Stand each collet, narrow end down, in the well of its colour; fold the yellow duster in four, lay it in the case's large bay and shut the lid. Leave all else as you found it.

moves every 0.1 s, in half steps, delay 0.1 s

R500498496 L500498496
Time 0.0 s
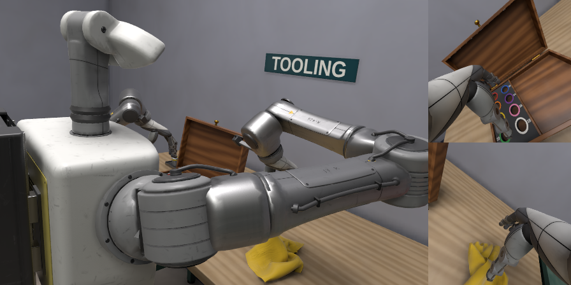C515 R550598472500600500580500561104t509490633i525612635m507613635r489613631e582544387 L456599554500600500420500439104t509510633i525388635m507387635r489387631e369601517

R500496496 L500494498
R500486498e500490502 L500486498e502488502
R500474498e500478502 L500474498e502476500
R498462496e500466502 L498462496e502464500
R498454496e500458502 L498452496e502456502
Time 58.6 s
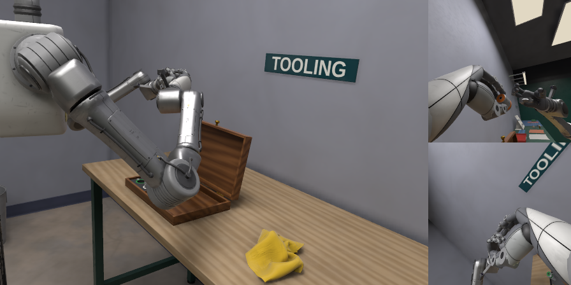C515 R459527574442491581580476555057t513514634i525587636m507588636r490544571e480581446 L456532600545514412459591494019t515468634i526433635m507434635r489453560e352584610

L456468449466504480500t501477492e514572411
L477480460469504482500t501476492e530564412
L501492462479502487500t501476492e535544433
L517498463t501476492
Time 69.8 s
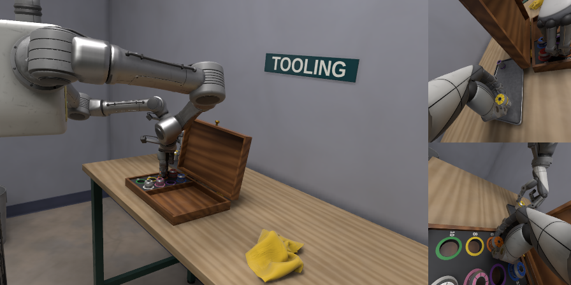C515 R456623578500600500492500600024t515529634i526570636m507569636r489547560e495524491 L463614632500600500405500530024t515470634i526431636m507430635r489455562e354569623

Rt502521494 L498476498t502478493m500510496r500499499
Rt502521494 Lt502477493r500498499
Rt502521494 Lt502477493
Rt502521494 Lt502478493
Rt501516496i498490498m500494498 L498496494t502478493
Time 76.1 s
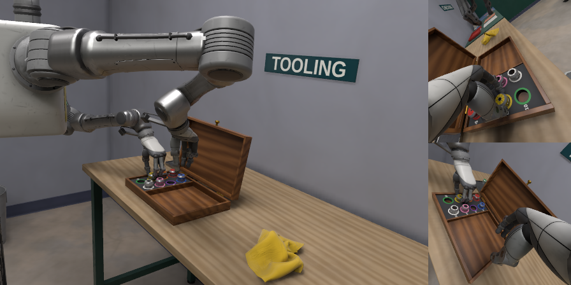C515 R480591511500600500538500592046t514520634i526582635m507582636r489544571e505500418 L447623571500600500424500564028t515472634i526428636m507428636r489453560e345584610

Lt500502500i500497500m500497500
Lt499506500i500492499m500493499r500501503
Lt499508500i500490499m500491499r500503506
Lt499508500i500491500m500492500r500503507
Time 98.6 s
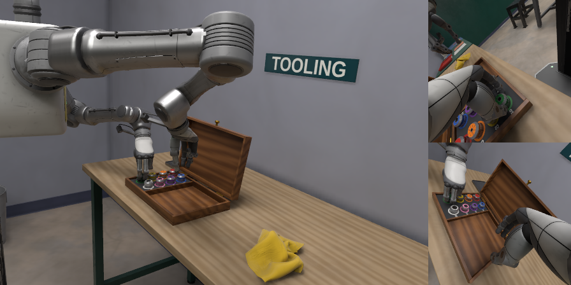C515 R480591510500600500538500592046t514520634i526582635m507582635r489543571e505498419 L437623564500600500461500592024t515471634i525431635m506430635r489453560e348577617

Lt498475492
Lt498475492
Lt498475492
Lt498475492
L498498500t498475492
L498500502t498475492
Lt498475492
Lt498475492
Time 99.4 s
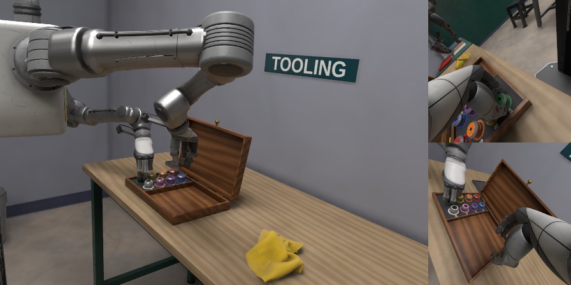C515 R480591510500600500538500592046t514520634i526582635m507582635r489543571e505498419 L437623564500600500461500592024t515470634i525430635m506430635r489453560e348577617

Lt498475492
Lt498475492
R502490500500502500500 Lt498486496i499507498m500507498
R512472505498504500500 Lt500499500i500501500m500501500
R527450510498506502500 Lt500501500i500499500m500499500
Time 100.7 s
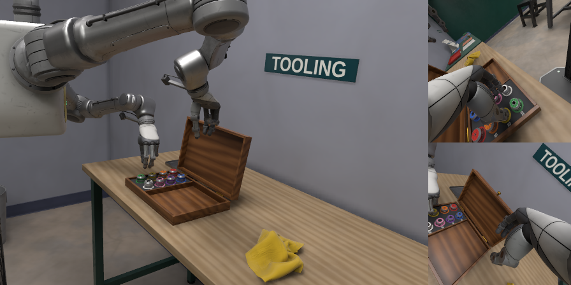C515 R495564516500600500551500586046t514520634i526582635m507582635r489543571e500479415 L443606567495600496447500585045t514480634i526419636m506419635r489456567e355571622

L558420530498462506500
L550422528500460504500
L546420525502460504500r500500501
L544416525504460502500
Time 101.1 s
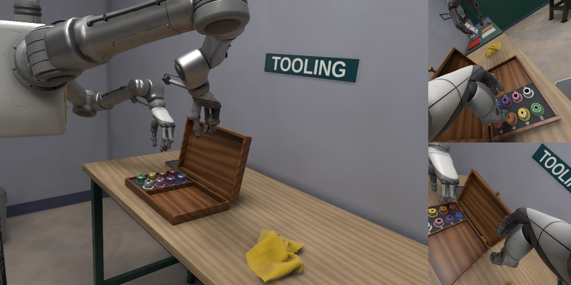C515 R495564516500600500551500586046t514520634i526582635m507582635r489543571e500479415 L455589574492599494425498566046t513481634i526418636m506419635r489456571e364565625

L542414523504462500500e549472508
L542410523504462500500e551468508
L542404523506462498500e555460510
L542404523506462498500e557454510
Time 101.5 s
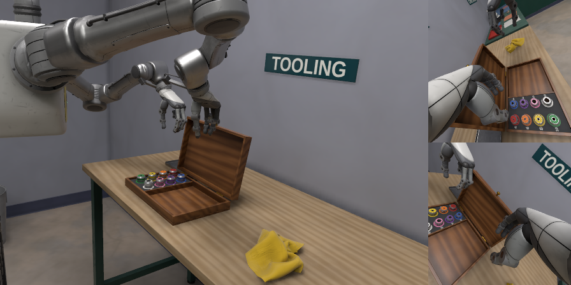C515 R495564516500600500551500586046t514520634i526582635m507582635r489543571e500479415 L465568580494600495408496540046t513481634i526418636m506419635r489456571e374558628

L540406521506462496500e557454508
L534416520506460496500e552456504
L527430516508462495500e546464501
L521448511508466495500
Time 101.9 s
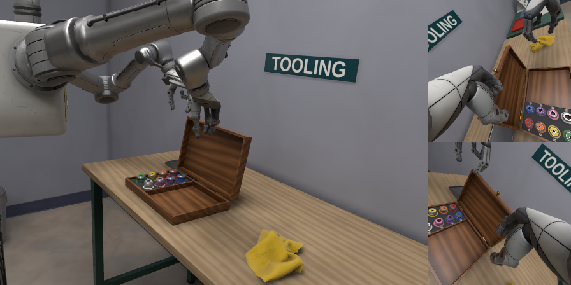C515 R495564515500600500551500586046t514520634i526582635m507582635r489543571e500479415 L472553583497600497401498516046t513481634i526418636m506419635r489456571e384548629

L510468505506472496500
L502484502504482496500
L498494500502492498500
hold
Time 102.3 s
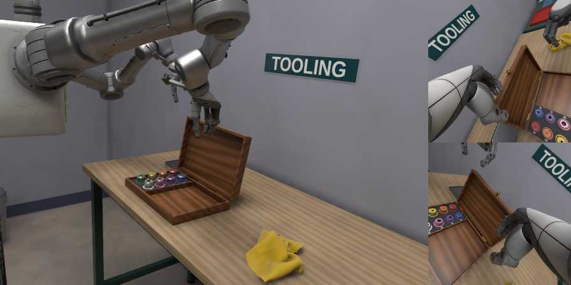C515 R495564515500600500551500586046t514520634i526582635m507582635r489543571e500479415 L474549584500600500400500501046t513481634i526418636m506419635r489456571e388546628

L498500498
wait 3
R498500502
hold
hold
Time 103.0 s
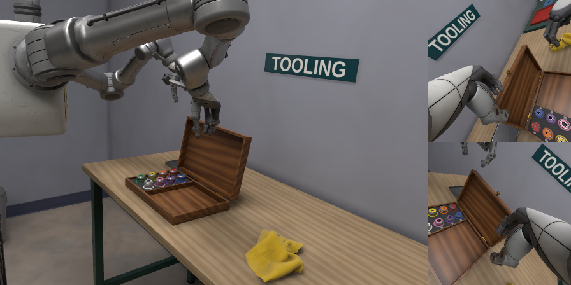C515 R495564516500600500551500586046t514520634i526582635m507582635r489543571e500479415 L474549584500600500400500501046t513481634i526418636m506419635r489456571e388546628

hold
hold
B501496500
B502490500
B504481501
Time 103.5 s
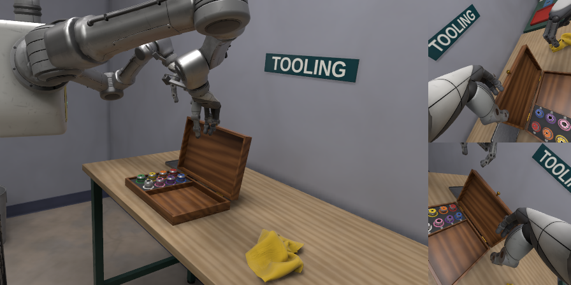C515 R496564515501600500551500586046t514520634i526582635m507582635r489543571e501479414 L475549584500600500400500501046t513481634i526418636m506419635r489456571e389546627

B506473501
B509465502
B510458502
B511452502
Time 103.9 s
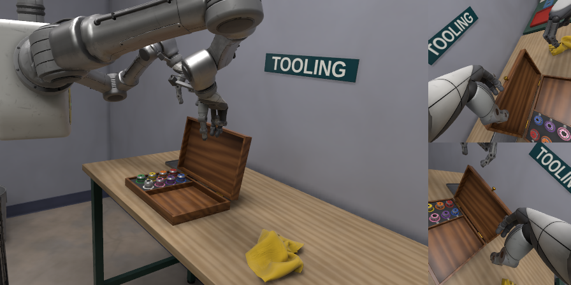C515 R504564507500600500550500586046t514520634i526582635m507582635r489543571e511479404 L482549575500600500400500501046t513481634i526418636m506419635r489456571e398546617

B513446502
B514440502
B515436502
B516432503
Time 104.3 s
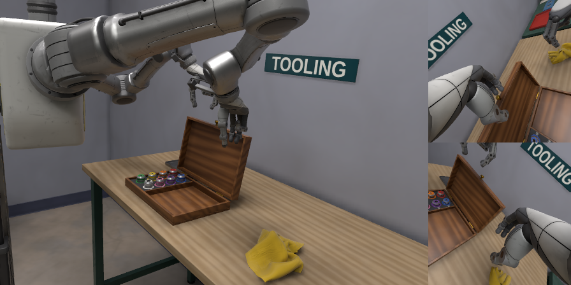C515 R522564488500600500550500587046t514520634i526582635m507582635r489543571e528479387 L500549556500600500400500500046t513481634i526418636m506419635r489456571e414546599

B517430503
B517429503
B517428503
B517428503
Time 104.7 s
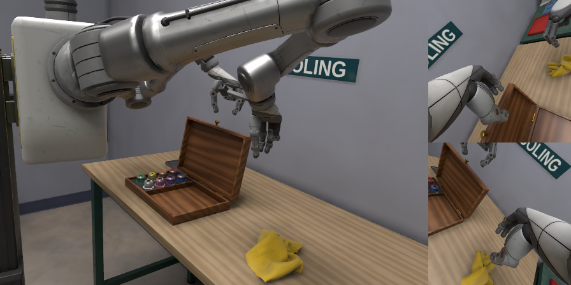C515 R541564469500600500549500587046t514520634i526582635m507582635r489543571e550479366 L518549537500600500400500500046t513481634i526418636m506419635r489456571e434546577

B516430503
B516433503
B515436502
B514440502
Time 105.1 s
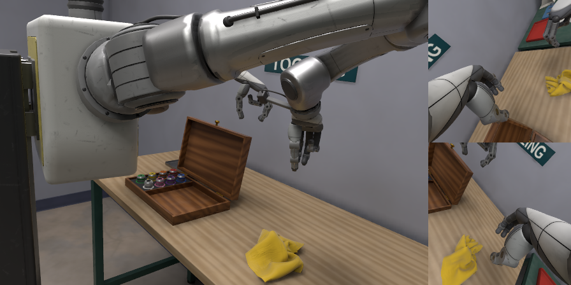C515 R563564446500600500548500588046t514520634i526582635m507582635r489543571e571479346 L540549514500600500400500499046t513481634i526418636m506419635r489456571e453546556

B513445502
B512450502
B510457502
R494498502 B508465502
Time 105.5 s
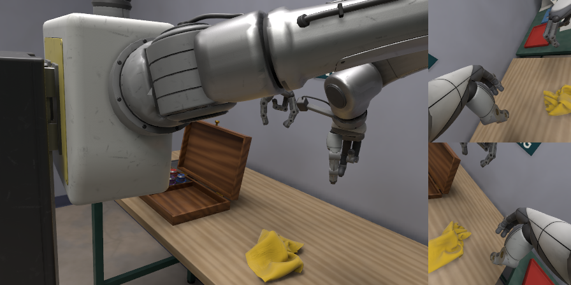C515 R577564433500600500548500588046t514520634i526582635m507582635r489543571e586479331 L554549500500600500400500498046t513481634i526418636m506419635r489456571e467546540

B506472501
B505480500
B503489500
hold
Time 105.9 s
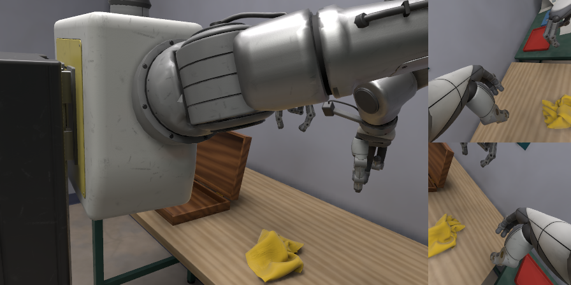C515 R585564425500600500548500588046t514520634i526582635m507582635r489543571e593479325 L561549492499600500400500498046t513481634i526418636m506419635r489456571e473546534

hold
hold
hold
hold
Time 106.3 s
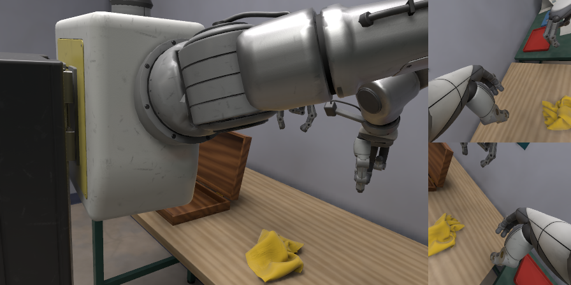C515 R584564426500600500548500588046t514520634i526582635m507582635r489543571e593479325 L560549493500600500400500498046t513481634i526418636m506419635r489456571e473546534

hold
hold
hold
hold
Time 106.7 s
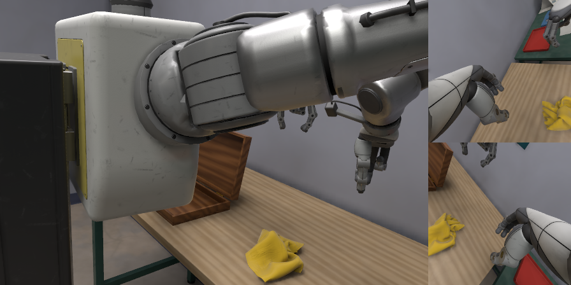C515 R585564425500600500548500588046t514520634i526582635m507582635r489543571e593479325 L561549493500600500400500498046t513481634i526418636m506419635r489456571e473546534

Li500499500
Lt499505501i498493501m500508496
Lt497515502i495482502m499524481
Lt496523501i494477500m500532460
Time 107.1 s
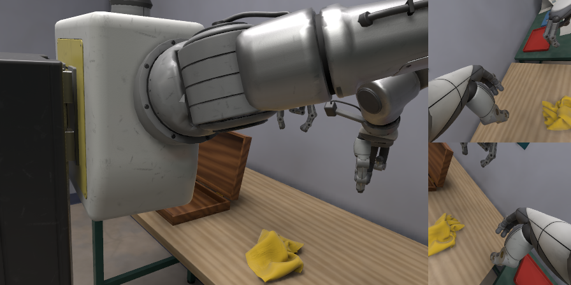C515 R584564425500600500548500588046t514520634i526582635m507582635r489543571e593479325 L561549493500600500400500498049t513484635i525413637m506425632r489456571e473546534

Lt497521498i494481497m500521459
Lt498514497i495489496m501509471
Lm501501486
Lm501501492
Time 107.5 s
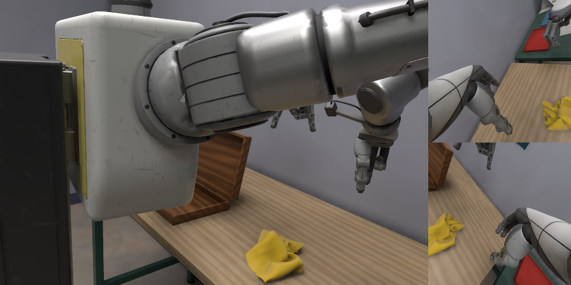C515 R584564425500600500548500588046t514520634i526582635m507582635r489543571e593479325 L561549493500600500400500498070t509509633i517393636m506453584r489456571e473546534

hold
Rt500500501 Lm500500498
Rt499495502i499507502m499492497
Rt497485502i495518502m498474480
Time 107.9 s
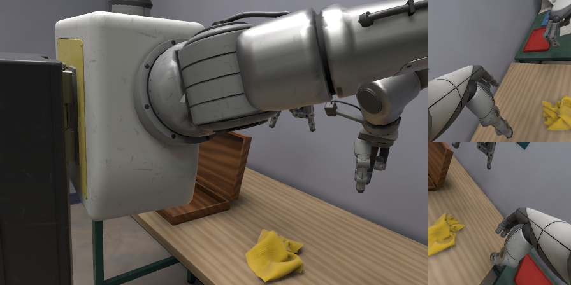C515 R584564425500600500548500588047t513518635i525584636m507579634r489543571e593479325 L561549493500600500400500498071t509510633i516393636m507453580r489456571e473546534

Rt496476500i494521501m499470463
Rt497477498i494519498m501479457
Rt498486497i495513497m501493472
Rm501497488
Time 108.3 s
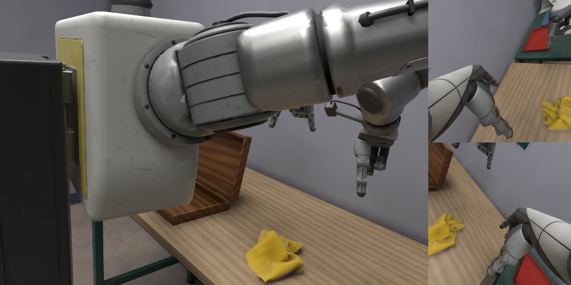C515 R584564425500600500548500588072t509491633i517611635m506548586r489543571e593479325 L561549493500600500400500498071t509510633i516393636m507453580r489456571e473546534

Rm500498493
Rm500499495
Rm500500496
hold
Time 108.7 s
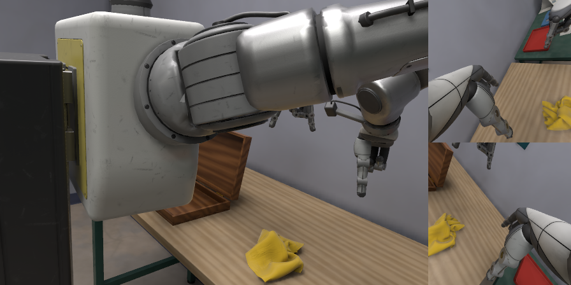C515 R584564425500600500548500588074t509490633i516612634m507547580r489543571e593479325 L561549493500600500400500498071t509510633i516393636m507453580r489456571e473546534

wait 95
R497512512496504502500t501503501i500495501 L498504500500504500500t500498501i500497499
R494528531490506507500t501507501i500491501 L500512504498510500500t501493501i500501500
R492548553489508511500t502510501i500490501 L501530512496514500500t502490501i500504500
R491562567487510511500t502510500i500490500 L503548518496516500500t502489500i500506499
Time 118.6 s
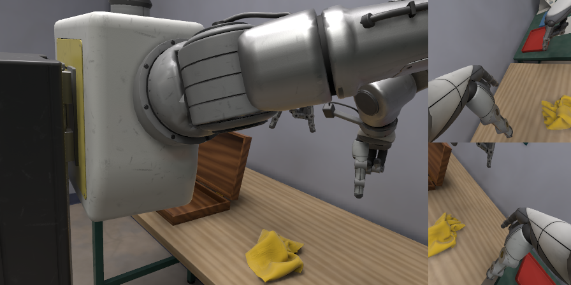C515 R584568429497600496550505586064t510495634i517605635m507547580r489543571e596482335 L561551493499600499400499502064t509505634i516396637m507453580r489456571e471548534

R489572573485512511500t502510500i500490500 L503560520496518500500t502490500i500503498
R489572573483514511500t502510500i500490500 L503564520494520500500t502490500i500503498
R489572571481516513500t502510500i500490500 L503566520494520500500t502490500i500504499
R489572569481516515500t502510500i500490500 L503564518496520500500t501496500i500507500
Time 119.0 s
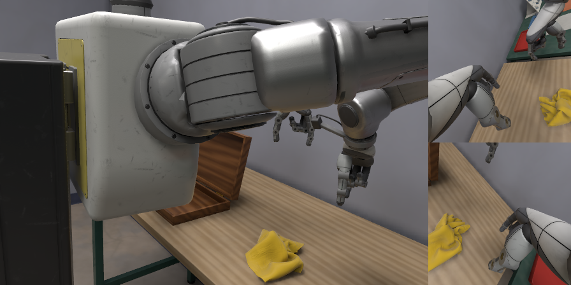C515 R582583444487598485557520580045t512508634i517592635m507547580r489543571e599492359 L562564498498600495401499516048t512491634i517402635m507453580r489456571e465554533

R489576567481516517500t502510500i500489500e492566605 L503564518496522500500t501497500i500505500
R489576567481516515500t502510500i500495500e483566603 L505564518494524500500t501498500i500505500
R489576565485514513500i500495500 L505564520494522502500t500498500
R487576565487512511500t499503499i500492499m500500499 L505564520496522500500t501488499i501513499m500500498r500500498
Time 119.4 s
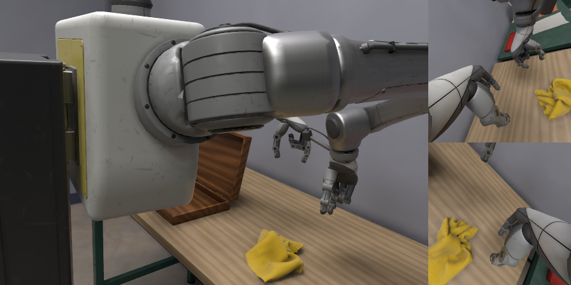C515 R579601460471591472562541567026t514522634i517581635m507547580r489543571e596505380 L564579502496600492406499534039t512487634i517410635m507453580r489456571e462558532

R486578561487512511500t500497500i500499500m500500501 L505564518496520500500t500499500i500502500m499500500r500500501
R486576557487512511500t500499500i500501500m500500501 L505564516496518500500t500495500i500507500m500500499r500501500
R487564543489510509500t500505499i500495499m500501500 L505560516496516500500t499505500i499495500m500500501r500500501
R490550523490510507500t501516498i501484497m500500497r500500497 L505554514496516500500
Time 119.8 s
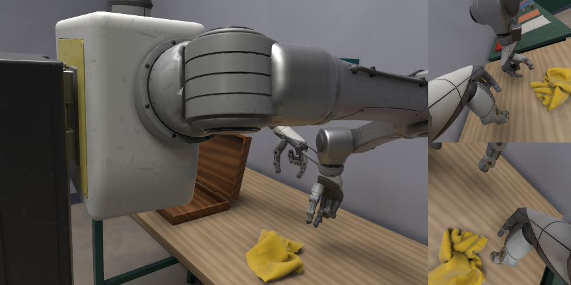C515 R576615471462586465563552558025t514521634i517579635m507547581r489543571e588522396 L565592506494599489411499545031t513482634i517417635m506453579r489457571e461562530

R490536503494506504500t500500501i500501500m501500500r500500501 L503538510498512500500
R487526491m500500501r500500501 L502520502498510500500
R491512491t499493501 L502506498
Ri499503501
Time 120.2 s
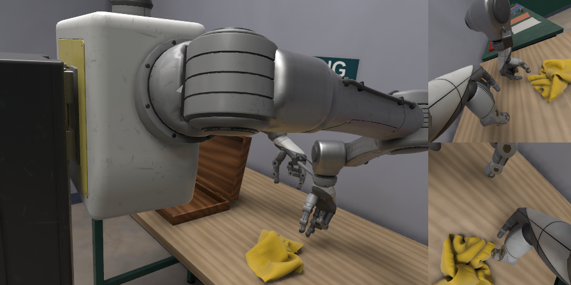C515 R573622472458583463563556554023t514523634i517577635m507547580r489543571e586526399 L566599508493599488415500553037t513486634i516412635m507453580r489456571e463563529

hold
hold
hold
hold
R500498494
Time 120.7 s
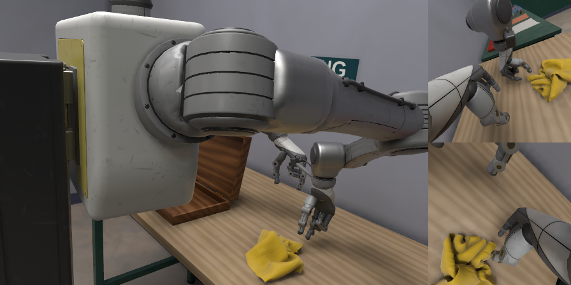C515 R574622472458583463563556554023t514523634i516579636m507547580r489543571e586526398 L566599508493599488415500553037t513486634i516412635m507453580r489456571e463563529

hold
R500498496
hold
hold
R491508493t500502500i500497500
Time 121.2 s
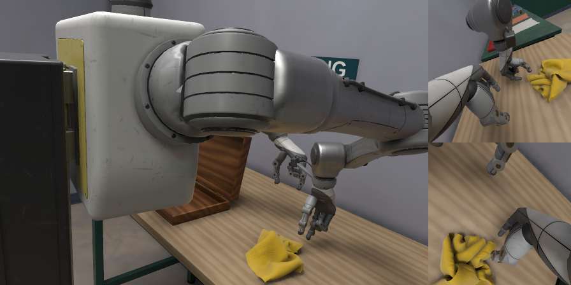C515 R574622472458583464563556554023t514523634i516579636m507547580r489543571e586526398 L566599508493599488415500553037t513486634i516412635m507453580r489456571e463563529

R485520487t501506500i500493500
R483526485t501505500
R485524487t501504500i500493499
R489514491t500504500i500493499
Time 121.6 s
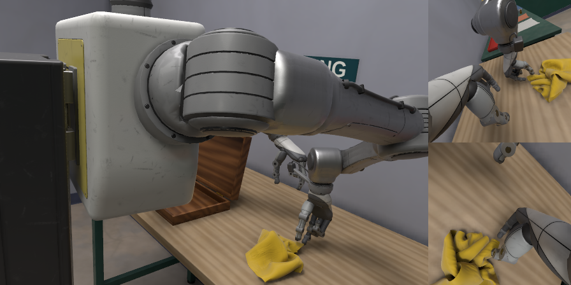C515 R571627470458583463563556554015t515529634i516572636m507547580r489543571e586529398 L566599508493599488415500553037t513486634i516412635m507453580r489456571e463563529

Ri500494500
Rt500504500
Rt501504500i501496500
Rt501504500i501494500
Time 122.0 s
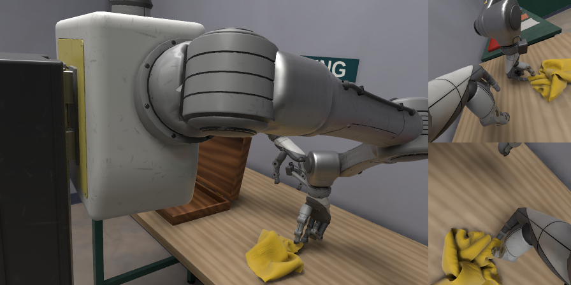C515 R570628470458583463563556554007t516533634i517565636m507547580r489543571e586529398 L566599508493599488415500553037t513486634i516412635m507453580r489456571e463563529

Rt501504500 L500498496502500500500
Rt500504500i500495500 L502498494504502502500
Rt501504500i501494500 L503498492506506504500
Rt501504500i501494500 L513500487508508505500
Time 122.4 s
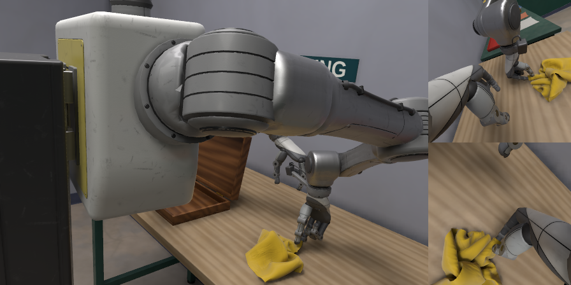C515 R570628470458583463563556554000t516538634i518559636m507547580r489543571e586529398 L566599508491599490416498554037t513486634i516412635m507453580r489456571e464562529

R500496496502500500500t501504500i501493498 L523502482511510507500
R505478488506500498500t501504500i501494498 L534502473513512507500
R511456479512502495500t501505500 L540504467515514509500
R514438473518502495500t501507500i500496499 L545504463515514509500
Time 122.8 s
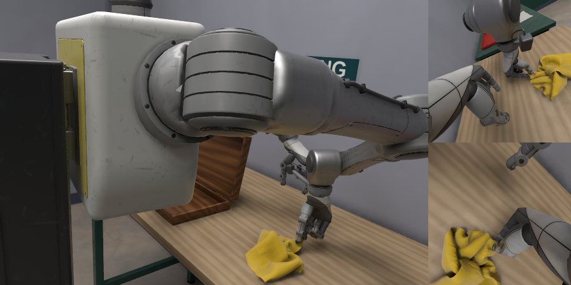C515 R572622467460586469565551557000t517540635i518556636m507547580r489543571e589525394 L574601503484599501422487562037t513486634i516412635m507453580r489456571e475560527

R514432471518502495500t501508498i500495499 L546506465515514509500
R512428473518502493500t502521492i503481492m500500497r500500498 L544508469513516509500
R508428477518502493500t504532485i506469484r500500497 L542512471511516509500
R507428479518502495500t505536482i507466481m500500496r500500497 L538518475511518509500
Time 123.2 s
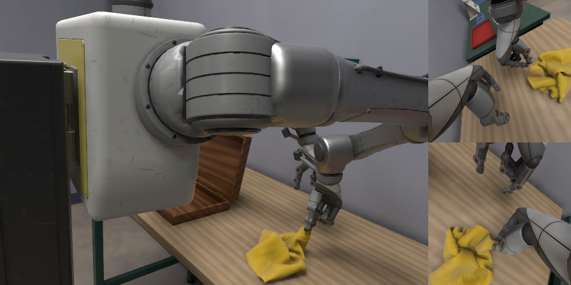C515 R574610463464591480568541561000t517542635i519556636m507547578r489544569e595512383 L582603498478597510430477568037t513486634i516412635m507453580r489456571e490556521

R507428483518502495500t505535483m500500497r500500497 L536524475511518507500
R505428484518502493500t504535483i506466481m500500497r500500497 L536530475509518507500
R503426488518500493500t505535483m500500497r500500497e507448461 L536536477507518508500
R501426488518500495500t505535483m500500497r500501497 L533536480504518506500
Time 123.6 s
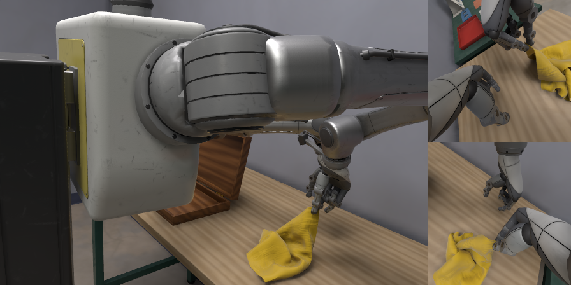C515 R576595461468595493570529565000t517542635i518556636m507547574r489544565e598501373 L590609494474595519441469575037t513486634i516412635m507453580r489456571e503554512

R501426490518502495500t505535483m500500497r500501497 L527530482502516504500
R499434490516502495500t505535483m500500497r500501497 L517518487502512502500
R499446492512502495500t505535483m500500497 L507508491502510500500
R498466496508500497500t505535483m500501497r500501498
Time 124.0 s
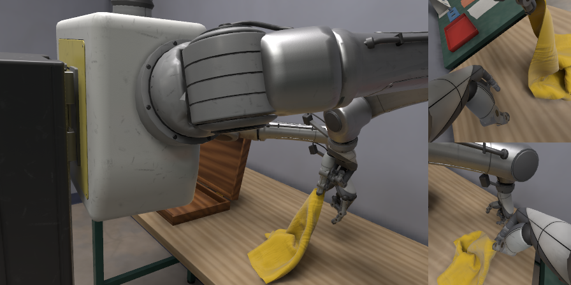C515 R577581460472596505572517567000t517542635i518556636m507548569r489545562e598493365 L594614491474594523450466580037t513486634i516412635m507453580r489456571e510552505

Rt505535483
R498500500500500500500t505535483r500502499 L496500502
Rt505535483
R498500498t505535483
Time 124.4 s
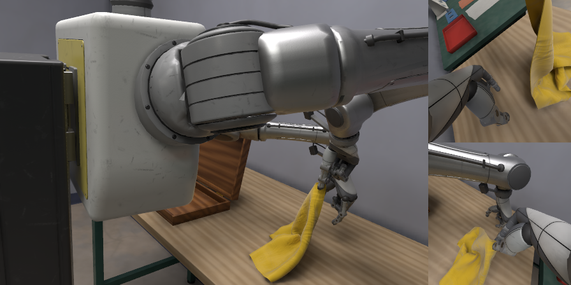C515 R577580460472596505572517567000t517542635i518556636m507548568r489547560e598492364 L594615491474594523450467580037t513486634i516412635m507453580r489456571e510553505

Rt505535483
R496498498t505535483 L496496498
R494498500t505535483 L494496498
Rt505535483
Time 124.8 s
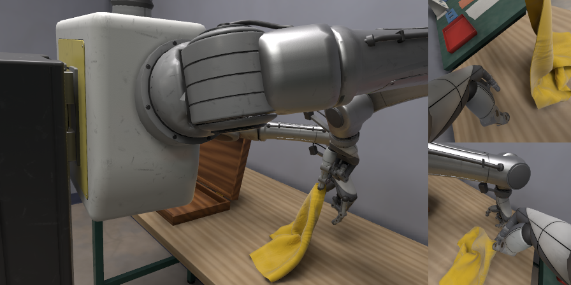C515 R577580460472596505572517567000t517542635i518556636m507548568r489547560e598492364 L594614491474594523450467580037t513486634i516412635m507453580r489456571e510553506

Rt505535483
Rt505535483
Rt505535483
Rt505535483
Rt505535483 L492500501498502504500t501496500i500504500
Rt505535483 L482504501497504512500t501492500i500507500
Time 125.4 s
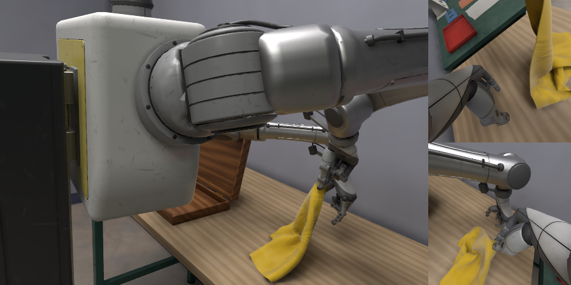C515 R577580460472596505572517567000t517542635i518556636m507548568r489547560e598492364 L593615492472593522451466581034t513483634i516414635m507453580r489456571e510553505

Rt505535483 L470508504495506520500t502490500i500510500
Rt505535483 L458514505494508529500t501491500i500510500
Rt505535483 L450514502494508531500t501493500i500511500
Rt505535483 L448512498494508529500t501493500i500511500
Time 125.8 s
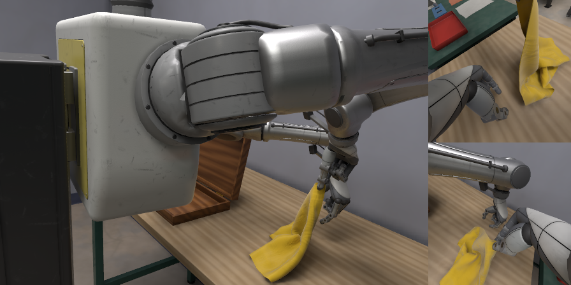C515 R577580460472596505572517567000t517542635i518556636m507548568r489547560e598492364 L586617492458588521461462584018t515474634i516425635m507453580r489456571e513551502

Rt505535483 L447508494495506520500t501492500i500504500
Rt505535483 L451506488t500498500i500504500
Rt505535483 L455504483500500504500t500498500
Rt505535483 L459504483t500502500i500501500
